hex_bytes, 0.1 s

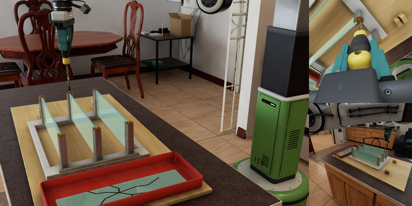R -315 244 1225, -1 100 1, 9 0 100, 31. Base. Camera 551, 0 35 94, 100 -1 0

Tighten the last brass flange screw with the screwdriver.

7FD7FB7FD80880058CC47800800800
